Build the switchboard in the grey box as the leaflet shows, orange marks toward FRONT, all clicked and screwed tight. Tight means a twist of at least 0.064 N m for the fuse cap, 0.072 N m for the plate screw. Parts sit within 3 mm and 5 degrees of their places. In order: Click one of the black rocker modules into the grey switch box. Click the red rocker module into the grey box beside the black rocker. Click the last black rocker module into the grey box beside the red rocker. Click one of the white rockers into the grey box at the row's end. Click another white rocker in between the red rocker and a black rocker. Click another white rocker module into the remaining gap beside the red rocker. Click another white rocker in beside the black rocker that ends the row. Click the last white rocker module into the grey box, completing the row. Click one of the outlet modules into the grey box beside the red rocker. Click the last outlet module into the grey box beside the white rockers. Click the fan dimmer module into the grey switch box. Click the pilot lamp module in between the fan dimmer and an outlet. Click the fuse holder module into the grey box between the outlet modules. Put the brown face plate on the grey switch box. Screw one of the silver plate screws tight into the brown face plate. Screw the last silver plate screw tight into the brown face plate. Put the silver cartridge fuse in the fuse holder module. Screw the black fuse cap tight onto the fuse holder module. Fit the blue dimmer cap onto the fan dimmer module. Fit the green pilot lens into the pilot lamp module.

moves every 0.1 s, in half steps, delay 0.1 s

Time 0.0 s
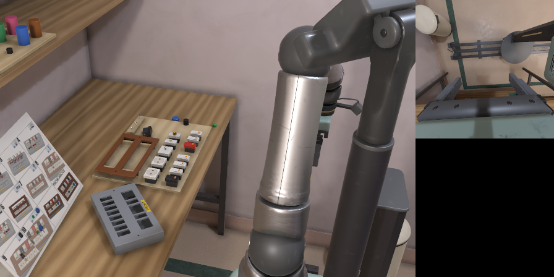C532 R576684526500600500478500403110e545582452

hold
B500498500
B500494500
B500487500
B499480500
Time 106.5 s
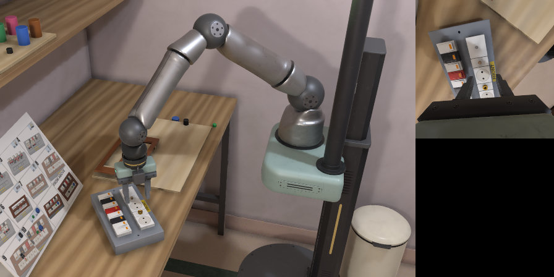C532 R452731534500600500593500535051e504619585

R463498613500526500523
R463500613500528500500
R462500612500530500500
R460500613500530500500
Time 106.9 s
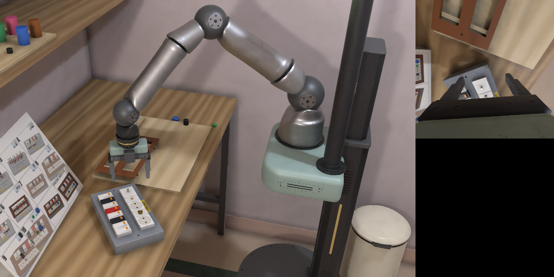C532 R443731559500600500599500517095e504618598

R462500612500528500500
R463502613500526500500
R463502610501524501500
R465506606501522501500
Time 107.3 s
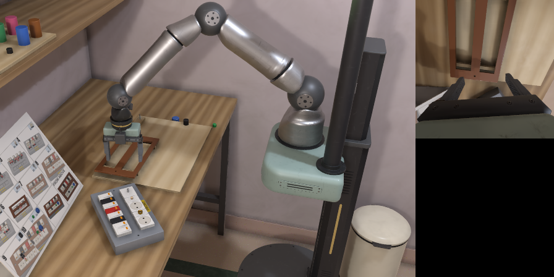C532 R435731584500600499600500495095e504619610

R468512598500520500500
R476520574501518499500
R486522543500514500500
R494516517500508500500
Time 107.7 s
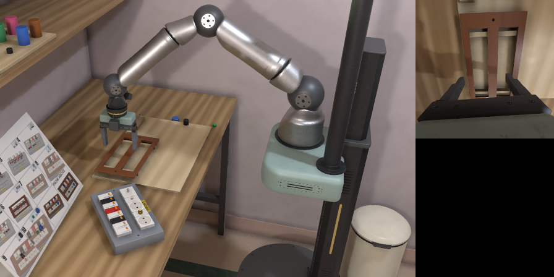C532 R428733605500600500598500479095e502625618

hold
hold
hold
R500514500
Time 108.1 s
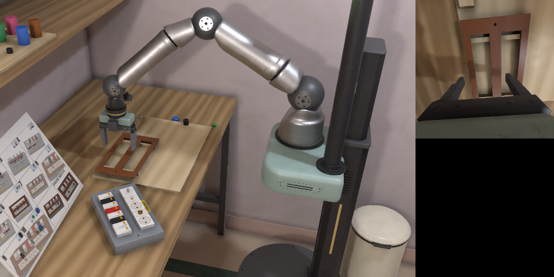C532 R427735607500600500597500476095e501626619

R501526499
R503530500
R503526500501502501500
R500518500
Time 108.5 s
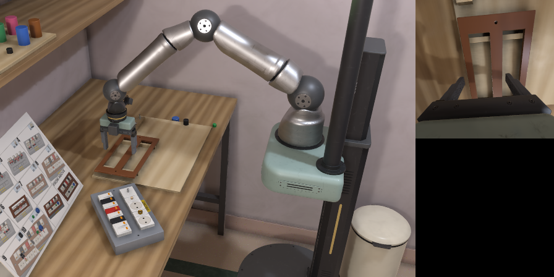C532 R428740607500600500597500476095e500629619

R500506500500500500460
R500500500500498500460
R500500500500500500460
R500500500500500500490
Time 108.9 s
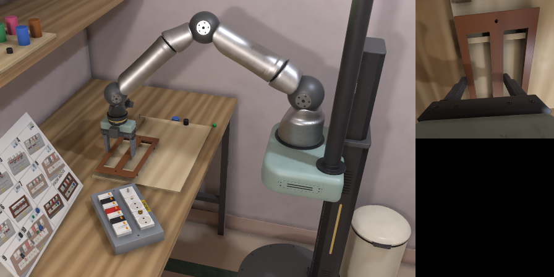C532 R428742607500600500597500475084e499629619

R500498500500500500490
R500488500500500500490
R500474497500498500500
R502452485500492500500
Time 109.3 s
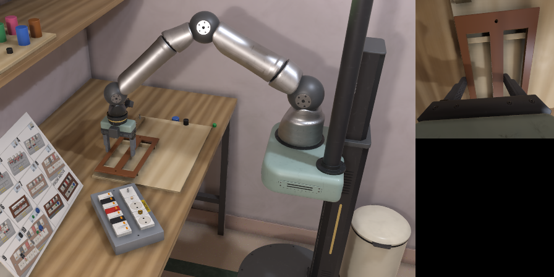C532 R428742607500600500597500475084e500629619

R504438466500484500500
R507444431500476500500
R511462400499474499500
R513480387500474500500e497490459
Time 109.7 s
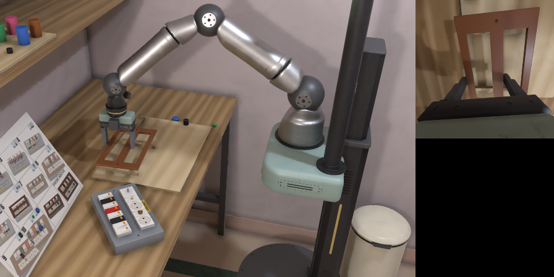C532 R429730599499600500599501487084e503622616

R513492384500474500500
R513498382499472499500
R513500382500470500500
R515500380500470500500
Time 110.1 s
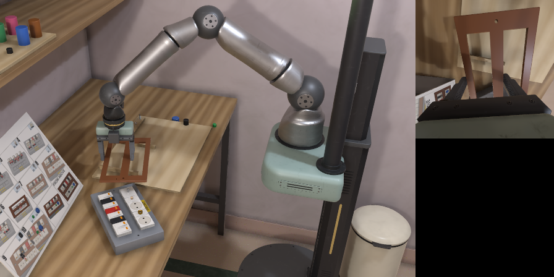C532 R431727573500600500600500508084e502621605

R513500382500472500500
R512500383500476500500
R513500382500478500500
R513504387500480500500
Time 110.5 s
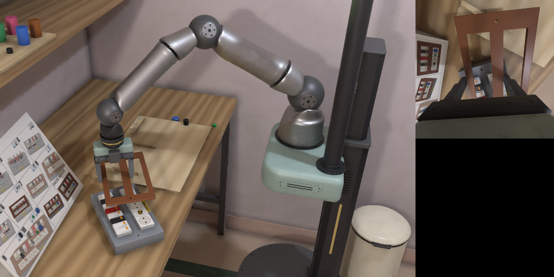C532 R434727547500600500596500529084e499625592

R512510399500482500500
R510516425500484500500
R506518454497486500500
R501512480497492500500
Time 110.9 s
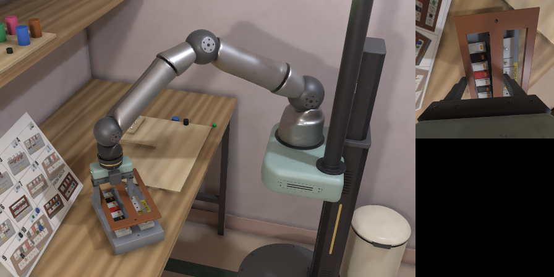C532 R437729527500600501591500541084e498631579

hold
hold
hold
R501516499503498500500
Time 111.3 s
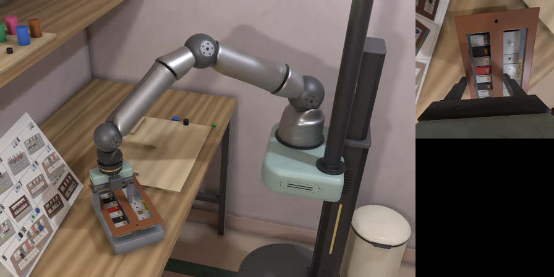C532 R437731523500600500589500545084e497633578

R503530500
R501528501503500500500
R500516503
hold
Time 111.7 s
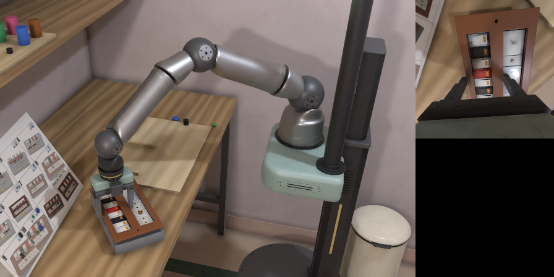C532 R437736523500600501589500546084e496635576

R500502500500500500510
R500500500500500500507
R500498500
R500484500
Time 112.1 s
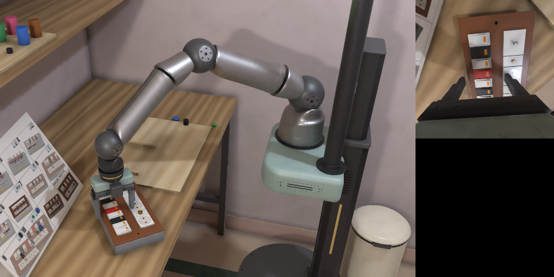C532 R437737523499600501589500546091e496635576

R500470500
R500466500
R500470500
R500482500
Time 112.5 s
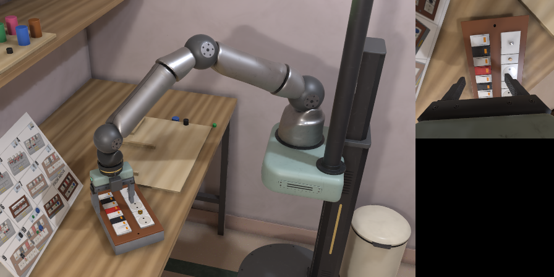C532 R437731523499600501589500546091e497633577

hold
R500500500
hold
R500498503500500500460
R499490520500502500460
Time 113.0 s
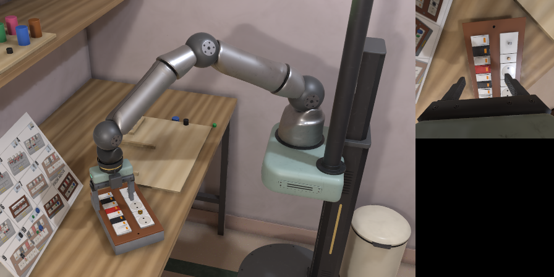C532 R437729523499600501589500546091e498632577

R498482542500502500460
R497482573500504500467
R496488602
R495494619499504499500
